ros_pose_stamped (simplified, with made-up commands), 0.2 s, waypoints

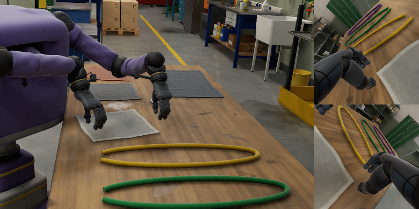R 467 52 78, -2 0 -100, 98 -19 -1, 42, tips 17 12 106, 26 69 106, 7 69 106. L 574 286 78, -2 1 -100, -88 47 2, 41, tips 17 -12 106, 26 -69 106, 7 -69 106. Camera 1350 -832 592, -54 77 -33, 80 59 6
right_pose: {position: {x: 0.4669, y: 0.0521, z: 0.0784}, orientation: {x: -0.770, y: -0.638, z: 0.008, w: 0.003}}
right_gripper: {position: 0.0416}
right_thumb: {thumb_x: 0.0168, thumb_y: 0.0117, thumb_z: 0.1057}
right_index: {index_x: 0.0263, index_y: 0.0689, index_z: 0.1062}
right_middle: {middle_x: 0.0072, middle_y: 0.0689, middle_z: 0.1062}
left_pose: {position: {x: 0.5739, y: 0.2859, z: 0.0785}, orientation: {x: 0.515, y: -0.857, z: -0.011, w: 0.004}}
left_gripper: {position: 0.0414}
left_thumb: {thumb_x: 0.0170, thumb_y: -0.0116, thumb_z: 0.1056}
left_index: {index_x: 0.0263, index_y: -0.0686, index_z: 0.1063}
left_middle: {middle_x: 0.0072, middle_y: -0.0686, middle_z: 0.1063}

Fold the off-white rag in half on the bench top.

right_pose: {position: {x: 0.4684, y: 0.0665, z: 0.0652}, orientation: {x: -0.770, y: -0.638, z: 0.008, w: 0.003}}
right_gripper: {position: 0.0418}
right_thumb: {thumb_x: 0.0168, thumb_y: 0.0120, thumb_z: 0.1061}
right_index: {index_x: 0.0263, index_y: 0.0690, index_z: 0.1061}
right_middle: {middle_x: 0.0072, middle_y: 0.0690, middle_z: 0.1061}
left_pose: {position: {x: 0.5694, y: 0.2717, z: 0.0649}, orientation: {x: 0.515, y: -0.857, z: -0.011, w: 0.003}}
left_gripper: {position: 0.0418}
left_thumb: {thumb_x: 0.0171, thumb_y: -0.0112, thumb_z: 0.1056}
left_index: {index_x: 0.0263, index_y: -0.0688, index_z: 0.1064}
left_middle: {middle_x: 0.0072, middle_y: -0.0688, middle_z: 0.1064}
